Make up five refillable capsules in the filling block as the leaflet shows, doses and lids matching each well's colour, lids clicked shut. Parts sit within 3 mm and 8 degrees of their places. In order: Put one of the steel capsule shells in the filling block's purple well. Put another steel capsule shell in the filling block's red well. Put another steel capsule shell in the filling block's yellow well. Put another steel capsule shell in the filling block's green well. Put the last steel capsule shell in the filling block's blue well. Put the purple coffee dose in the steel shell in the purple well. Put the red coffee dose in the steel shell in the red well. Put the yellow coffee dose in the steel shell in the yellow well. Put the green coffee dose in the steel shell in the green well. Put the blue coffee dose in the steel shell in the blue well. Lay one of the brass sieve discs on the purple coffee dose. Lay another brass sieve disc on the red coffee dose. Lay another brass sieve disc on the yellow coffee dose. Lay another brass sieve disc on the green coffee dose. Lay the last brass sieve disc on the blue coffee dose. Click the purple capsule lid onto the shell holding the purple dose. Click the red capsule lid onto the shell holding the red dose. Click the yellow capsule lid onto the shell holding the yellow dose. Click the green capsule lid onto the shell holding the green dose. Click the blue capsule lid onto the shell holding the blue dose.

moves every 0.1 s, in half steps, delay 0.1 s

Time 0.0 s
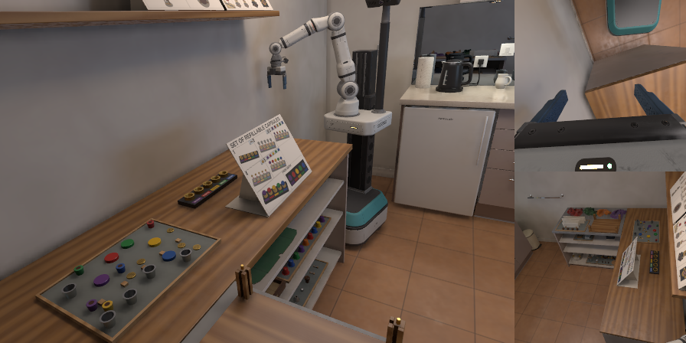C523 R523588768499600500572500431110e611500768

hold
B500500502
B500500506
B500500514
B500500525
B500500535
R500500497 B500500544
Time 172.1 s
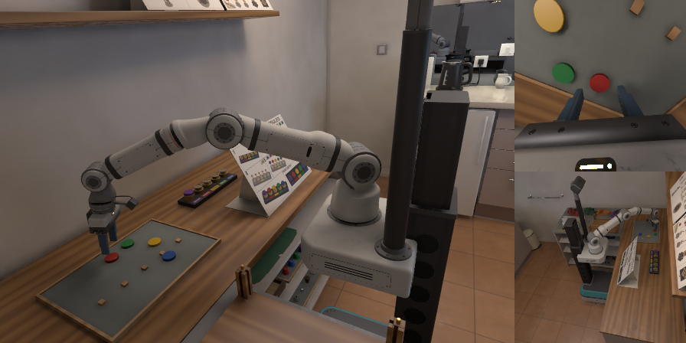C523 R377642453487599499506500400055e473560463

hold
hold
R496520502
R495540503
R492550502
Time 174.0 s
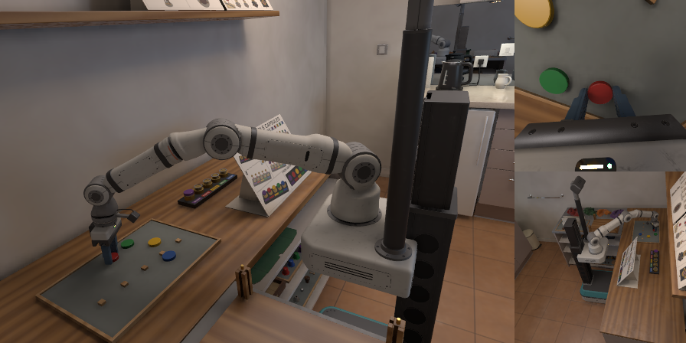C523 R375653453487599499506500400040e471567463

R502440504
R505414511
R519410533
R532422560
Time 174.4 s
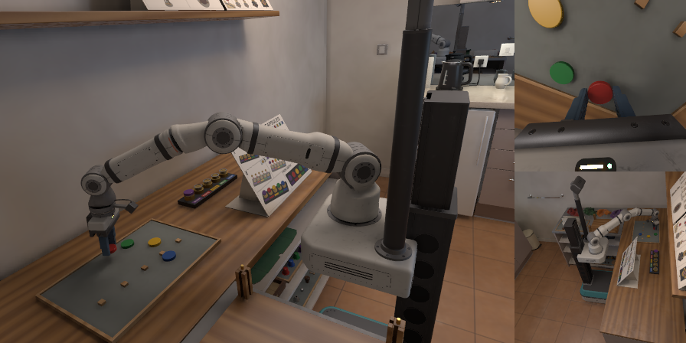C523 R375643454487599499506500400040e473561463

R545448585
R552474599
R556492606
R557500608500498500500
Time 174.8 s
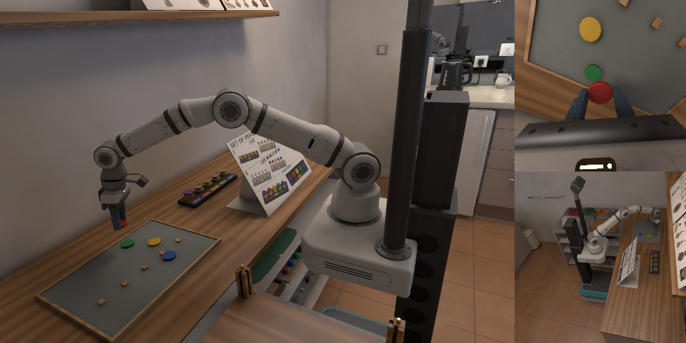C523 R382631466487599499506500400040e480546471

R557500608
R557500605
R556498606
R556498606
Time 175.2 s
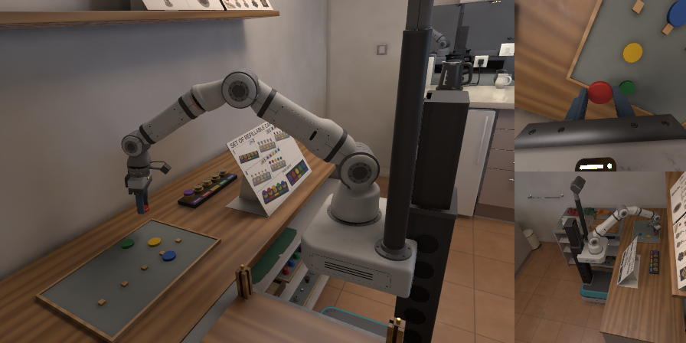C523 R395631490487599499507500400040e487536481

R556500606501498497500
R556500606
R556500606
R556498606
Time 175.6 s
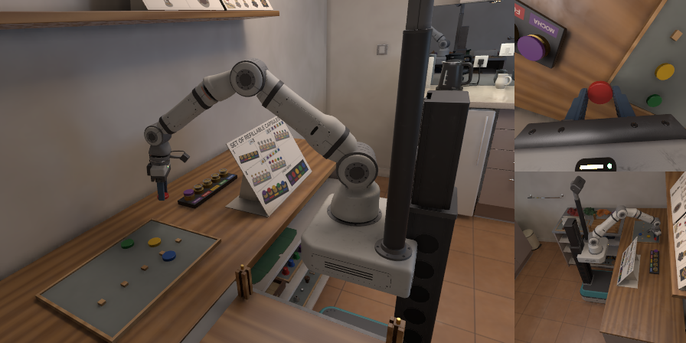C523 R406631511488599499508500400040e493531491

R557500605500500500500
R556500606
R555502605
R552506599
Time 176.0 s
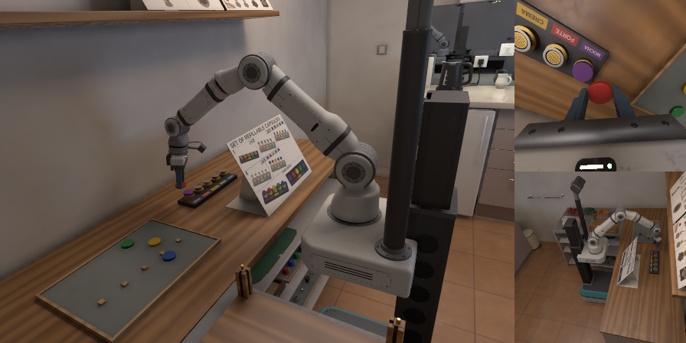C523 R417632533488599499508499400040e499529501

R543512581
R531518558500498500500
R517516534
hold
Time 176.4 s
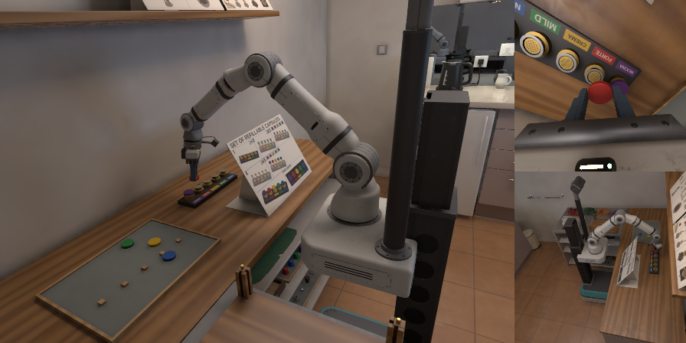C523 R426634550487599498508499400040e502529510

hold
hold
hold
R502516499
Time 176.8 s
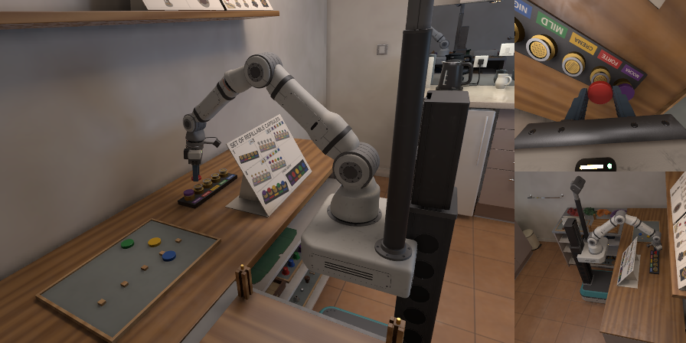C523 R426635551488599499509500400040e502530511

R504530498
R504536498
R503528501
R502518499
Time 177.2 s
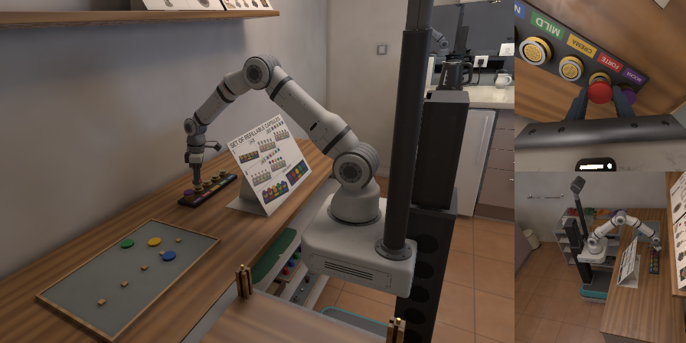C523 R427639551488599498509500400040e501531512

R500514500
R500512500
R500514500
R500518500
